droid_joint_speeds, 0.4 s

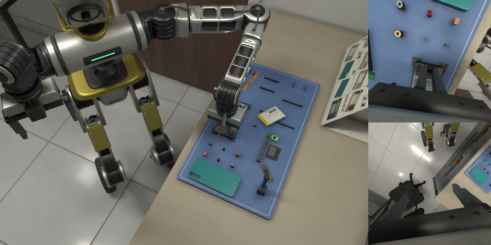R joints 155 36 -120 94 -40 101 -131, 359 -183 381, 0 0 -100, 0 100 0, 110. L joints 85 73 -96 121 -97 81 -1, 358 301 28, -1 0 -100, -76 -65 0, 14. Torso joints 342. Base. Camera 910 -45 1059, -52 19 -83, 40 92 -4

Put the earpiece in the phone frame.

[0.00, 0.00, 0.00, 0.00, 0.00, 0.00, 0.00, 0.00, 0.00, 0.00, 0.00, 0.00, 0.00, 0.00, 0.01, 0.83, 0.000, 0.000, 0.000, 0.000]
